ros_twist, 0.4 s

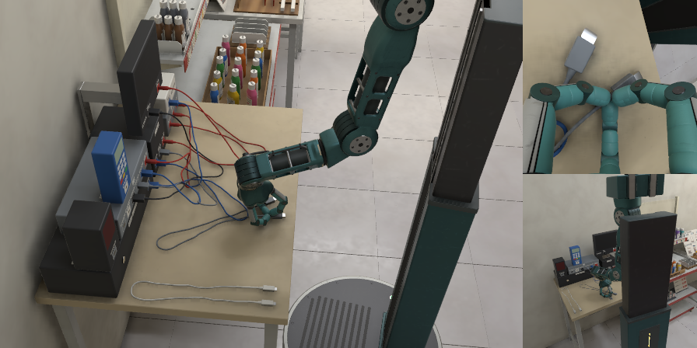R 317 55 2, -36 -10 -93, -68 71 19, 4, tips 0 -9 137, 10 6 134, -9 5 136. Base. Camera 69 1140 1220, 18 -70 -69, -97 -26 1

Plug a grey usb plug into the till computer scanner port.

twist: {linear: {x: -0.001, y: 0.001, z: 0.015}, angular: {x: 0.00, y: 0.00, z: 0.00}}
gripper: {position: 0.000}
thumb: {thumb_x: 0.000, thumb_y: 0.000, thumb_z: 0.000}
index: {index_x: 0.000, index_y: 0.000, index_z: 0.000}
middle: {middle_x: 0.000, middle_y: 0.000, middle_z: 0.000}
cmd_vel: {linear: {x: 0.000, y: 0.000}, angular: {z: 0.000}}
